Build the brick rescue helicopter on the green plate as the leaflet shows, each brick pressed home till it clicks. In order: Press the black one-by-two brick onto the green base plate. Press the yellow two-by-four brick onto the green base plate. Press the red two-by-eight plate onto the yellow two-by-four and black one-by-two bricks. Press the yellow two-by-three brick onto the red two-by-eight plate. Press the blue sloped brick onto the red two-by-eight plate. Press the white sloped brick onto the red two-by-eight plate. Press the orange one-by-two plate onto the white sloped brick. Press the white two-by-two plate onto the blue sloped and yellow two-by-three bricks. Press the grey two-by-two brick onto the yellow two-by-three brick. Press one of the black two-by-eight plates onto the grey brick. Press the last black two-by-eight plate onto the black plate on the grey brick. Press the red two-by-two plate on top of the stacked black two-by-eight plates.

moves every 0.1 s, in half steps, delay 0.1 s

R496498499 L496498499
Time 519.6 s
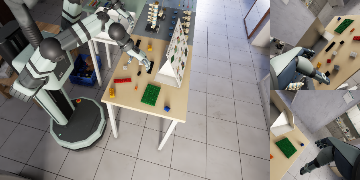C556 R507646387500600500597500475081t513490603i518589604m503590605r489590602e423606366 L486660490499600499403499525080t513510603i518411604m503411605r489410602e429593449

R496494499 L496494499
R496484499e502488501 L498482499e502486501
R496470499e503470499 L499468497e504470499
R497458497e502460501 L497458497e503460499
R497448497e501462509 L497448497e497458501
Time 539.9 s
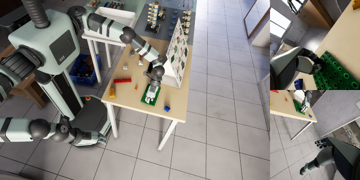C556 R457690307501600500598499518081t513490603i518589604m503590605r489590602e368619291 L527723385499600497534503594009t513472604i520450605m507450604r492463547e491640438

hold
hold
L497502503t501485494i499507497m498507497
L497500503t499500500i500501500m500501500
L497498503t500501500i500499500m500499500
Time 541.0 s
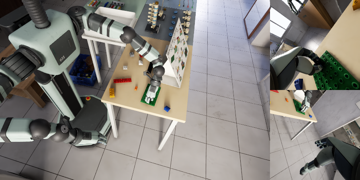C556 R457690307501600500598499518081t513490603i518589604m503590605r489590602e368619291 L527721385498600497534503594018t513476604i520445605m507445605r492463547e491636437

L457456512500520500500t500501500i500499500m498499500r500501504
L429472520501534498500t500503500i500497500m499497500r500501504
L407490522501544498500t500506500i500494500m499494500r500501504
L400500526502548501500t500510500i500490500m500490500
L400504526502550501500r500501502
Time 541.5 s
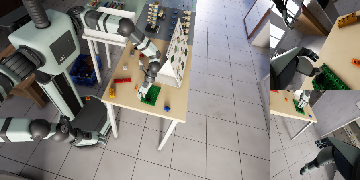C556 R457690307501600500598499518081t513490603i518589604m503590605r489590602e368619291 L510714389499600498559503580031t513482604i520439605m506439605r492465554e487620427

L400504526503550499500
L400504526503550499500i500498500e462470451
Re505502498 L398504523502550501500e463468461
L400504524500548500500e465470466
L407504524500546500500e467470473
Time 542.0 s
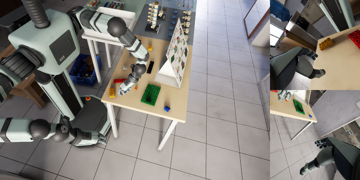C556 R457690307501600500598499518081t513490603i518589604m503590605r489590602e368620291 L482716395499600499590501544044t513489604i520432605m506432605r492466555e476611414

L416502521502542501500e471472479
L436502518502532501500e479480486
L460502511500520500500e489488494
L481500506500510500500e496496499
Le498498499
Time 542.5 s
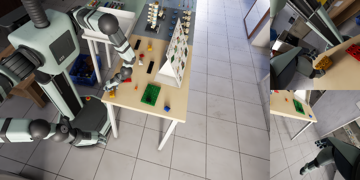C556 R457690307501600500598499518081t513490603i518589604m503590605r489590602e368620291 L465716398500600500599501516044t513489604i520432605m506432605r492466555e471606411

hold
hold
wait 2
L499500502
L501502503
hold
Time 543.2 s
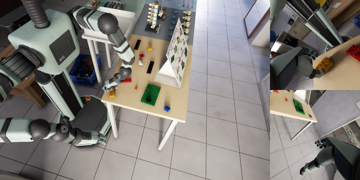C556 R457690307501600500598499518081t513490603i518589604m503590605r489590602e368620291 L465716398499600500599501516044t513489604i520432605m506432605r492466555e471606411

hold
hold
L499506496
L501516492499498497500e513514507
L500528494e521520514
L500532500t500498500i500502500m500501500e522524514
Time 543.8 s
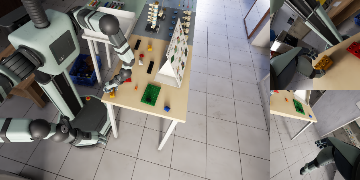C556 R457690306501600500598499518081t513490603i518589604m503590605r489590602e368620291 L466720397500600500599500517044t513489604i520432605m506432605r492466555e473608412

L499526502t500494500i500505500m500505500e519524511
L499514502e511514506
L499506502i500505500m500505500e507508505
Lt499496500i500505500m500505500
Lt499496500i500505500m500505500
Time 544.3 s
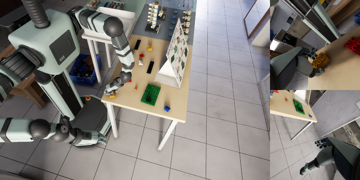C556 R457690307501600500598499518081t513490603i518589604m503590605r489590602e368620291 L466724397501600500599499517032t513483604i520438605m506438605r492466555e476611414

Li500505500m500505500
Lt500501500i500505500m500502500
Lt501494499i499503499m499502499
Lt502485497i499505499m499505498r500500498
Lt502478494i499507498m499508497
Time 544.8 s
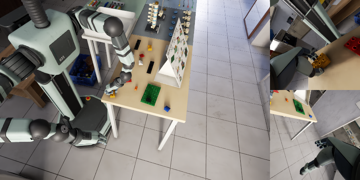C556 R457690307501600500598499518081t513490603i518589604m503590605r489590602e368620291 L466724397501600500599499517028t512482604i520442605m505441605r492466555e476611414

L497496503i499508498r500500497
L499486504t502480494i499511497m500510497e505488510
L501474503500496500500r500500498e511478523
L516466503500482500500t501481495r500500498
L530468506500466500500r500500498
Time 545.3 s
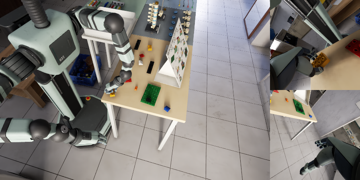C556 R457690306501600500598499518081t513490603i518589604m503590605r489590602e368620291 L467720397501600500597499522026t513480604i520442605m505441605r492466551e478607418

L540478508500454500500
L546488508498448499500r500500498
L546494508498446499500
L546496508500446500500
L546496508500446500500r500499498
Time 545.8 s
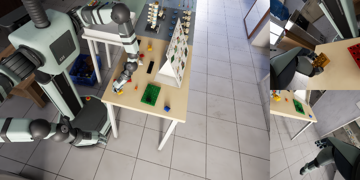C556 R457690307501600500598499518081t513490603i518589604m503590605r489590602e368620291 L480716398500600500576500565026t512481604i520442605m505441605r492466549e485604432

L546498508498448499500
L546498508498448499500
L546498508498448499500
L547498506500446500500r500499499
L547498506500446500500
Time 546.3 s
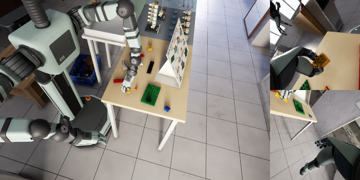C556 R457690307501600500598499518081t513490603i518589604m503590605r489590602e368620291 L493716400500600500534500594026t512481604i520442605m505441605r492465547e489604443

L547498506499448497500
L546498508499448497500
L546496508500448500500
L546496508500446500500e501498504
L547498506499446497500
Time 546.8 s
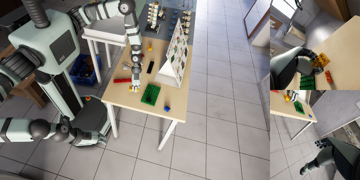C556 R457690307501600500598499518081t513490603i518589604m503590605r489590602e368620291 L506716402500600500484500599026t512481604i520442605m505441605r492464547e490603448

L547498506499446497500
L546498508500448500500
L548496509500448500500
L547496506498446499500
L546498508499446497500
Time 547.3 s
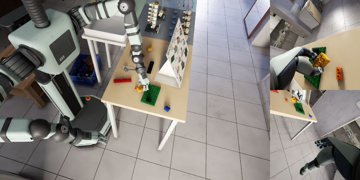C556 R457690307501600500598499518081t513490603i518589604m503590605r489590602e368620291 L520715403500600500438500579026t512481604i520442605m505442605r492464547e489603448

L546500508501446498500
L547500506500446500500
L543502505500450500500
L538506505500456500500
L528512506500468500500
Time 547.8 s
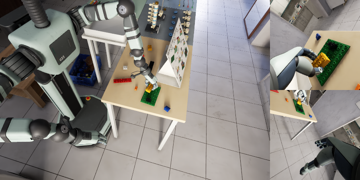C556 R457690307501600500598499518081t513490603i518589604m503590605r489590602e368620291 L532716404500600500409500541026t512481604i520442605m505442605r492464547e489605442

L515516505499480497500
hold
L499502502500498500500
hold
hold
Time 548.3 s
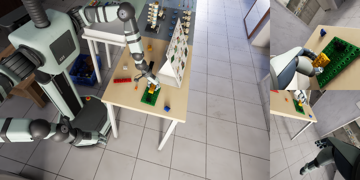C556 R457690307501600500598499518081t513490603i518589604m503590605r489590602e368620291 L534719405500600500406500533026t512481604i520442605m505442605r492464547e489608440

hold
L506504506499500502500
L509510510501498504500
L506512508
L501510503
L499506502
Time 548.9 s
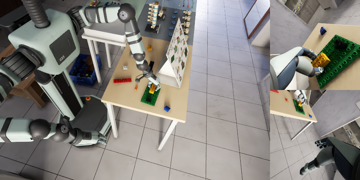C556 R457690307501600500598499518081t513490603i518589604m503590605r489590602e368620291 L535721406498600500405498532026t512481604i520442605m505442605r492464547e490610440

hold
hold
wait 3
L497502503
L497504503
L499504502
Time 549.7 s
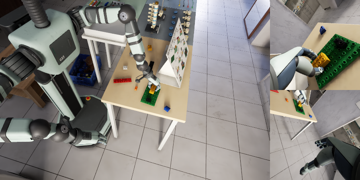C556 R457690307501600500598499518081t513490603i518589604m503590605r489590602e368620291 L535722406498600500405498532026t512481604i520442605m505442605r492464547e490611440

L499502502
Lt503480494
hold
hold
L499506502t504471489i498515496m499514495r500500501
L499510502t504465485i497518494m499517493
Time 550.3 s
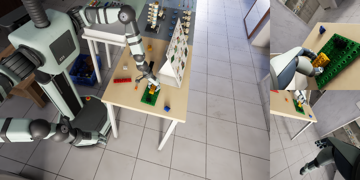C556 R457690307501600500598499518081t513490603i518589604m503590605r489590602e368620291 L535722406498600500405498532026t513481604i520442605m505442605r492464547e490612440

L499512502t505463484i497519494m499518493
L499516502500500500500
L499518504r500499499
L499522504
L499526504
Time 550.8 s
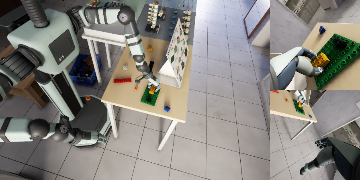C556 R456690307501600500598499518081t513490603i518589604m503590605r489590602e368619291 L535723406499600500405499532025t512481604i519443605m505443605r492464547e491613440

L499526504
L499528504
L499532504
hold
L496532505
